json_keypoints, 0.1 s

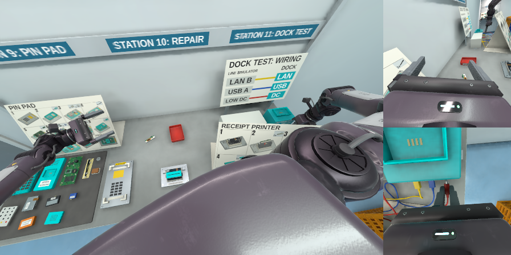R 174 -772 64, 15 -5 -99, -35 -94 0, 11. L 622 122 212, 9 -99 -7, -96 -7 -28, 110. Base. Camera 116 -39 689, 48 -29 -83, -51 -86 0
{"right": {"points": [156.9, -765.8, 182.5, 179.7, -757.4, 64.0, 169.0, -786.5, 63.9]}, "left": {"points": [610.6, 241.0, 220.6, 559.4, 117.4, 193.6, 683.7, 126.2, 230.5]}, "base": [0.0, 0.0, 0.000]}

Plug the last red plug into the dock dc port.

{"right": {"points": [159.6, -766.7, 169.3, 180.8, -763.4, 50.8, 173.9, -782.5, 50.8]}, "left": {"points": [610.5, 241.1, 220.7, 559.2, 117.5, 193.7, 683.6, 126.3, 230.7]}, "base": [0.1, 0.0, 0.000]}
